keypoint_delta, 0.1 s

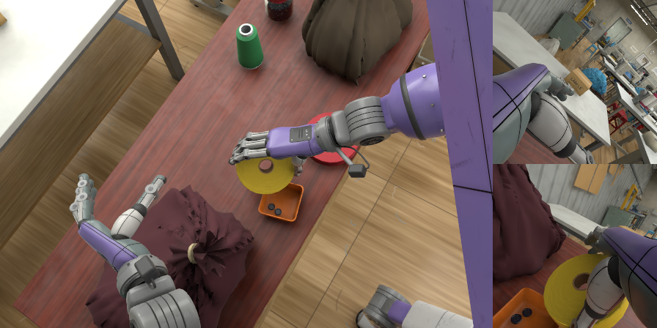R -43 856 308, -38 90 -21, -92 -35 17, 96, tips -2 -6 121, 21 130 107, 3 123 118, -18 120 113. L -251 616 214, 7 25 96, 100 -8 -6, 96, tips 15 12 123, 21 -106 124, 4 -106 125, -13 -107 122. Camera 941, -10 93 36, 99 11 0

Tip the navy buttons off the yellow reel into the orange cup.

R506495508499496485500500496t497528503i500500501m501483505r501480506 L500500500
